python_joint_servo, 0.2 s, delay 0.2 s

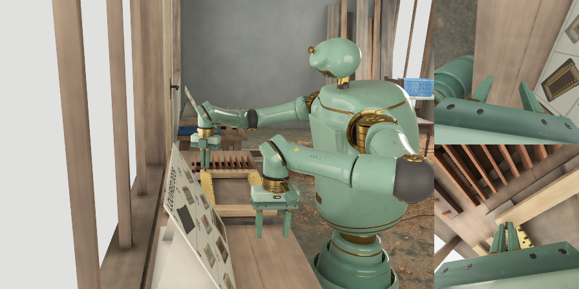R joints 79 38 -60 94 119 -131 26, 552 -217 69, 1 1 -100, -94 33 -1, 7. L joints 93 81 -82 127 122 -108 -10, 399 362 84, 0 0 -100, 100 1 0, 56. Torso joints 229. Base. Camera 598 1220 553, -6 -96 -27, -100 6 2
right.servo_j([1.374, 0.658, -1.051, 1.645, 2.085, -2.295, 0.460])
right.gripper.move(0.007)
left.servo_j([1.627, 1.419, -1.440, 2.209, 2.135, -1.891, -0.168])
left.gripper.move(0.056)
torso.move(0.229)
base.move(0.000, 0.000, 0.000)

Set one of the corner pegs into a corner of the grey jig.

right.servo_j([1.349, 0.653, -1.040, 1.645, 2.054, -2.288, 0.451])
right.gripper.move(0.022)
left.servo_j([1.627, 1.419, -1.439, 2.209, 2.136, -1.892, -0.167])
